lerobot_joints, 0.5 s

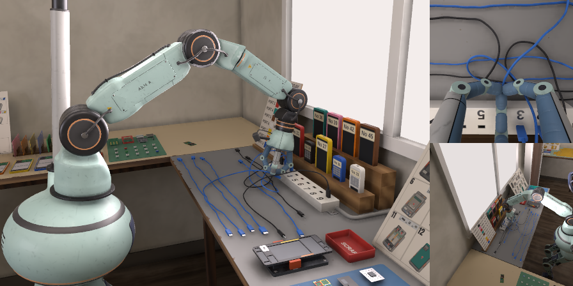R joints 1 47 72 1 69 -56, 536 -5 44, -27 2 -96, 56 82 -14, 0, tips 0 -7 133, 7 7 134, -7 4 130. Torso joints 277. Base. Camera -63 -1049 515, 34 89 -29, 93 -37 -4
{"j1.pos": 0.8, "j2.pos": 46.6, "j3.pos": 71.9, "j4.pos": 0.8, "j5.pos": 69.2, "j6.pos": -55.9, "grip.pos": 0, "thumb_x.pos": 0.0, "thumb_y.pos": -6.9, "thumb_z.pos": 133.4, "index_x.pos": 6.6, "index_y.pos": 6.5, "index_z.pos": 133.8, "middle_x.pos": -7.4, "middle_y.pos": 4.3, "middle_z.pos": 130.0, "t1.pos": 277.4, "forward.pos": 0.0, "left.pos": 0.0, "turn_left.pos": 0.0}

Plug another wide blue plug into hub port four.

{"j1.pos": 0.7, "j2.pos": 41.7, "j3.pos": 79.8, "j4.pos": 0.0, "j5.pos": 54.0, "j6.pos": -55.3, "grip.pos": 0, "thumb_x.pos": 0.0, "thumb_y.pos": -0.9, "thumb_z.pos": 128.9, "index_x.pos": -0.7, "index_y.pos": -0.3, "index_z.pos": 127.2, "middle_x.pos": -4.4, "middle_y.pos": 2.2, "middle_z.pos": 127.8, "t1.pos": 277.5, "forward.pos": -0.1, "left.pos": -0.1, "turn_left.pos": 0.0}
